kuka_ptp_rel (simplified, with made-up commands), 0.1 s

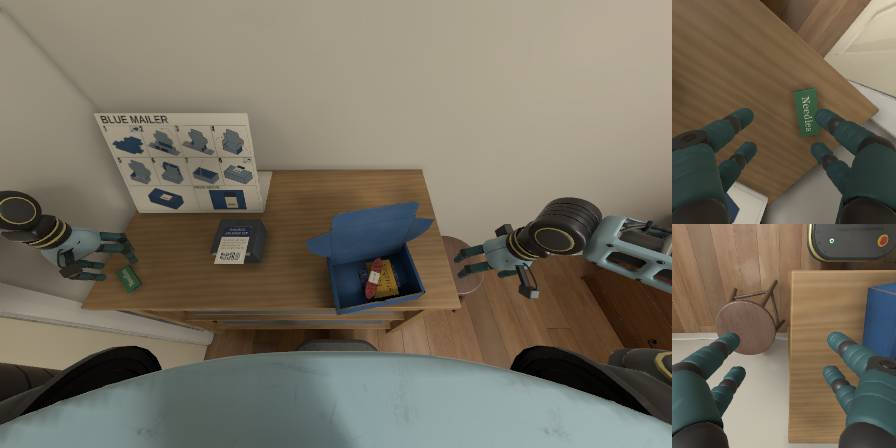R joints 45 99 -69 136 73 -66 -48, 319 -348 914, 9 -1 -100, -1 100 -1, 79, tips 19 -48 131, 19 47 131, -19 47 131, -19 -47 131. L joints 83 102 -102 99 90 -71 -55, 332 545 908, 1 -2 -100, -60 80 -2, 54, tips 19 35 131, 19 -35 131, -19 -35 131, -19 35 131. Torso joints 740. Base. Head 0 58. Camera 120 1 1426, 53 0 -85, 0 -100 0

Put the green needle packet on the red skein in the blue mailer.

R: PTP_REL {A1 -0.01, A2 0.04, A3 -0.02, A4 -0.01, A5 0.01, A6 0.05, A7 -0.03}
R: GRIP(79.2)
L: PTP_REL {A1 -0.56, A2 -0.36, A3 -0.37, A4 -2.34, A5 1.12, A6 1.11, A7 0.41}
L: GRIP(54.5)
